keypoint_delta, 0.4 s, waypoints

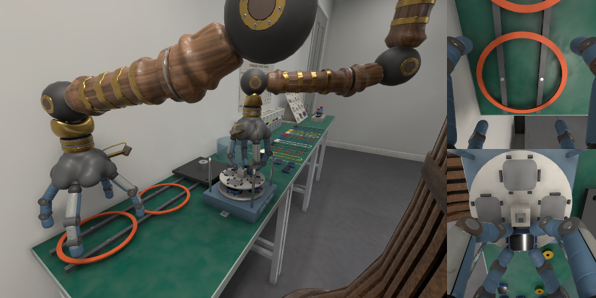R 92 301 647, 0 100 0, -19 0 98, 43, tips 0 -31 178, 31 -1 178, 0 31 178, -31 0 178. L -319 336 421, 0 100 0, 98 0 21, 190, tips 0 104 179, 105 0 179, 0 -105 179, -104 0 179. Camera 1205, 0 34 94, 100 -1 0

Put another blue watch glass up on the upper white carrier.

R500500499501500496499500505t500499500i501500500m500501500r499500500 L500500500496500499504500501t500500500i500500500m500500500r500500500
